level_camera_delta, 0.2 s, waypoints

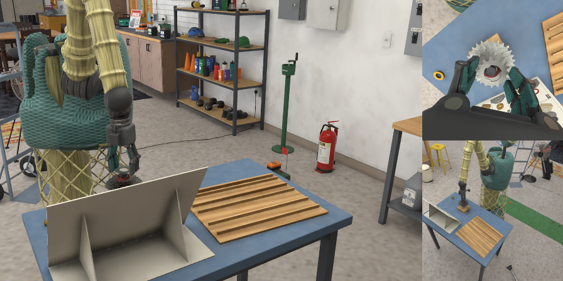R -286 549 1228, 1 100 0, 96 -1 -28, 62. Base. Camera 716, 0 35 94, 100 -1 0

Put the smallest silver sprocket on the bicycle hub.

R495507499500500501491 B500500500
